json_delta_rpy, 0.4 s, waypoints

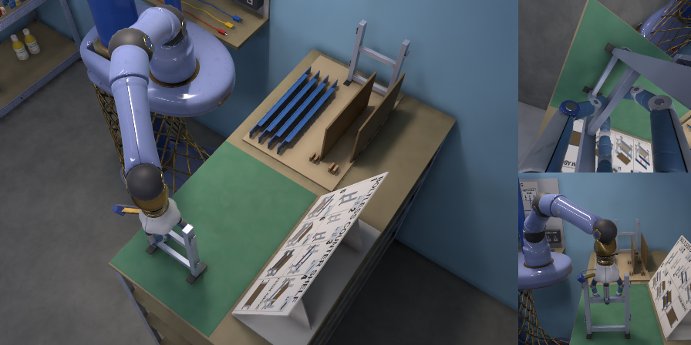R 446 -451 155, 0 6 -100, 0 100 6, 33, tips 0 -4 145, 29 18 148, -30 18 147. Base. Camera 938 -775 1259, -32 45 -83, 81 59 1

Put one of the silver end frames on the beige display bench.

{"arm": {"position": {"x": 2.4, "y": -0.7, "z": -6.6}, "rotation": {"roll": 0.6, "pitch": 0.2, "yaw": 0.1}, "grip": 0.21, "thumb": {"thumb_x": 0.0, "thumb_y": 15.7, "thumb_z": -10.2}, "index": {"index_x": -1.9, "index_y": -13.0, "index_z": -2.4}, "middle": {"middle_x": 1.9, "middle_y": -12.9, "middle_z": -2.6}}, "base": {"forward": 0.1, "left": 0.0, "turn_left": 0.0}}
